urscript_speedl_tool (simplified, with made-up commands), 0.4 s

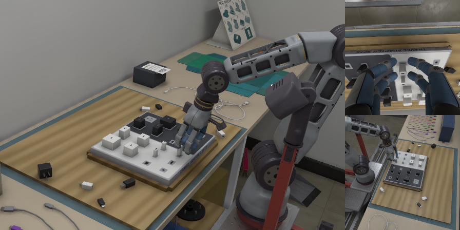R 125 694 1183, -19 98 8, -49 -3 -87, 22, tips 18 -19 146, 18 19 147, -18 19 147, -18 -20 146. Base. Camera 789, 5 45 89, 99 -11 0

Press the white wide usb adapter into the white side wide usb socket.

speedl(in_tool([-0.009, 0.001, -0.017, 0.05, 0.35, 0.00]), a=5)
rq_move(238)
set_thumb([0.000, 0.010, 0.000])
set_index([0.000, -0.011, 0.000])
set_middle([0.000, -0.012, 0.000])
set_ring([0.000, 0.009, 0.000])
set_base([0.000, 0.000, 0.000])
